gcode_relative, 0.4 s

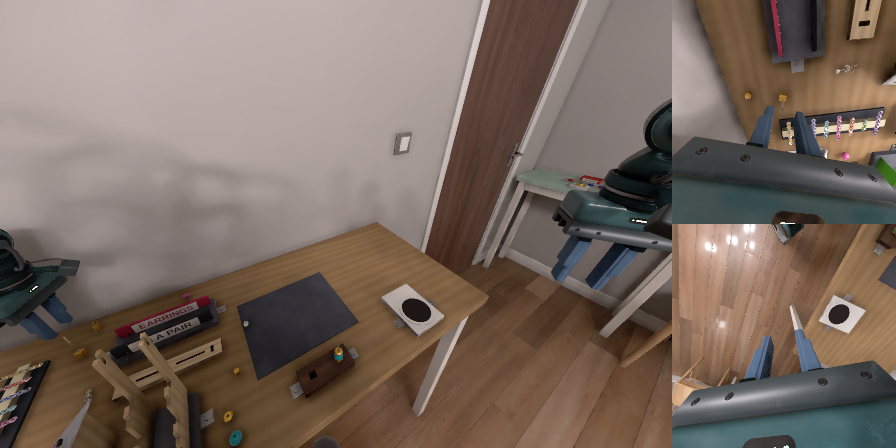R 350 -373 300, 1 0 -100, 42 91 1, 31. L 435 574 110, 0 0 -100, -99 -14 0, 28. Base. Camera 119 -3 537, 86 -3 -52, -4 -100 0

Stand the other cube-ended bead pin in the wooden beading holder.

T1 G91 G1 X0.0 Y0.0 Z0.0 A0.0 B0.0 C0.0 S31.8
T2 G91 G1 X0.0 Y5.8 Z-7.7 A0.1 B0.1 C0.7 S28.1
